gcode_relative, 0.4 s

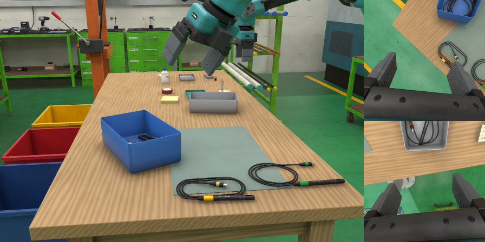R 670 -497 226, 0 0 -100, 10 -99 0, 94. L 884 223 330, 51 -18 -84, -74 -60 -31, 94. Camera 883 912 445, 3 -94 -33, -100 -2 -1

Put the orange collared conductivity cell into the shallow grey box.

T1 G91 G1 X-11.2 Y2.1 Z4.2 A0.0 B0.2 C-4.1 S94.0
T2 G91 G1 X-0.1 Y0.0 Z0.0
